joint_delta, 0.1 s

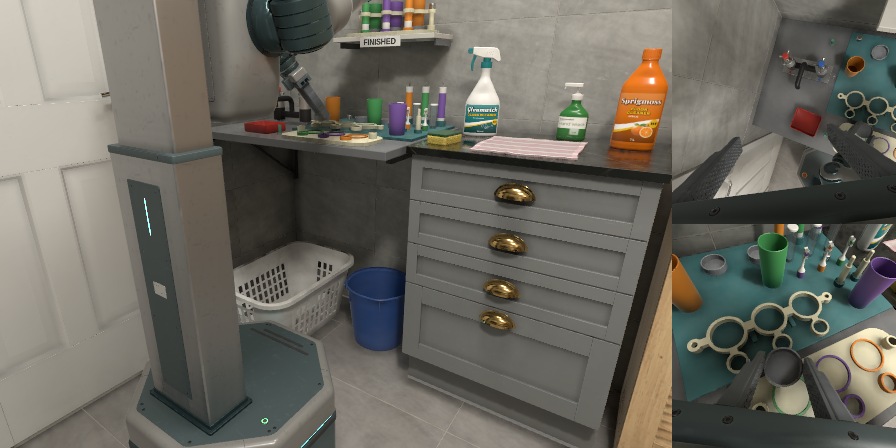R joints 110 -9 -112 110 -98 91 150, 519 60 945, 49 -33 -81, -56 -83 0, 57. L joints 158 28 -127 94 130 -103 70, 497 264 1334, 7 31 -95, 42 -87 -25, 128. Torso joints 665. Base. Camera -654 -836 1093, 76 55 -35, 58 -81 -1

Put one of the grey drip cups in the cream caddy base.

R493479496554493500553498 B500500500
